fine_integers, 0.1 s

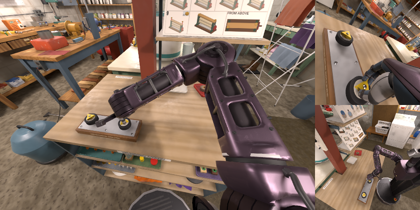R 450 49 884, 0 0 -100, 97 25 0, 17, tips 13 25 104, 20 54 105, 4 55 104, -8 36 47, -18 35 43. Base. Head -15 44. Camera 129 -23 1265, 69 -19 -70, -27 -96 0
45036,4880,88421,19268,24792,28,1669,1262,2510,10422,1994,5384,10471,446,5495,10447,-828,3590,4701,-1844,3540,4283,0,0,0,-2686,7750

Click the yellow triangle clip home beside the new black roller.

45068,4870,87624,19283,24804,-21,152,1484,4682,9628,1820,4395,10134,455,4607,10150,-834,3604,4679,-1818,3543,4303,-17,3,0,-2669,7744
